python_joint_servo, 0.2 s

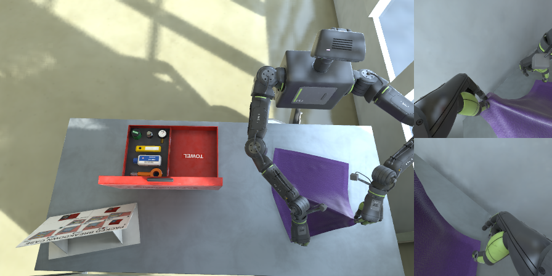R joints 72 10 -72 52 51 -55 36, 683 -31 896, -1 11 -99, 99 17 1, 36, tips 15 12 125, 14 81 126, 6 43 74, -10 41 66, -21 39 59. L joints 102 43 -101 95 58 -50 55, 627 160 1056, 24 -5 -97, -95 20 -24, 0, tips 15 -38 125, 16 -54 126, 7 -45 63, -10 -43 56, -22 -42 51. Torso joints 433. Base. Camera 812 -476 2278, -40 0 -92, -3 100 2
right.servo_j([1.250, 0.174, -1.250, 0.901, 0.894, -0.955, 0.627])
right.gripper.move(0.036)
right.move_thumb(0.015, 0.012, 0.125)
right.move_index(0.014, 0.081, 0.126)
right.move_middle(0.006, 0.043, 0.074)
right.move_ring(-0.010, 0.041, 0.066)
right.move_little(-0.021, 0.039, 0.059)
left.servo_j([1.774, 0.747, -1.761, 1.657, 1.020, -0.870, 0.962])
left.gripper.move(0.000)
left.move_thumb(0.015, -0.038, 0.125)
left.move_index(0.016, -0.054, 0.126)
left.move_middle(0.007, -0.045, 0.063)
left.move_ring(-0.010, -0.043, 0.056)
left.move_little(-0.022, -0.042, 0.051)
torso.move(0.433)
base.move(0.000, 0.000, 0.000)

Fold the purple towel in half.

right.servo_j([1.241, 0.168, -1.249, 0.886, 0.894, -0.942, 0.615])
left.move_thumb(0.020, -0.076, 0.106)
left.move_index(0.024, -0.018, 0.105)
left.move_little(-0.021, -0.041, 0.052)
